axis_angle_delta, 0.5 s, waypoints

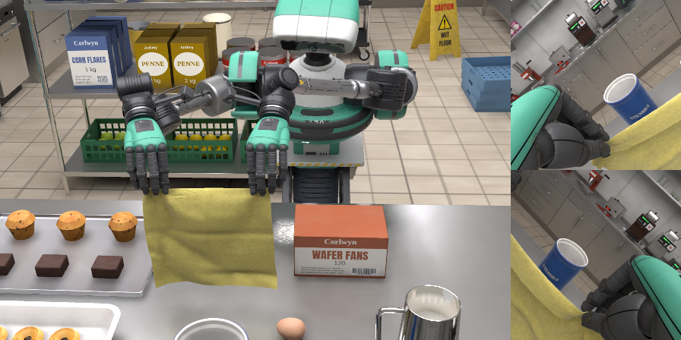R 706 -300 281, 34 11 -93, 87 33 36, 0, tips 16 40 125, 23 52 126, 4 50 126, -13 47 122, -28 49 110. L 704 -115 282, 37 -5 -93, -92 12 -37, 0, tips 15 -40 126, 21 -52 126, 4 -50 126, -13 -47 122, -28 -49 109. Camera 1702 -12 872, -87 -9 -48, -8 100 -4

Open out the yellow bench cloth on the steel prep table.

right position: 0.0 0.0 0.0; thumb: 0.1 1.4 -0.5; index: -0.2 -0.9 -0.3; middle: 0.0 -0.3 -0.1; ring: 0.0 0.1 0.0; little: 0.0 0.0 0.0
left thumb: 0.1 -1.8 -0.5; index: -0.1 1.1 -0.4; middle: 0.0 0.5 -0.2; ring: 0.0 -0.1 0.0; little: 0.0 -0.1 0.0
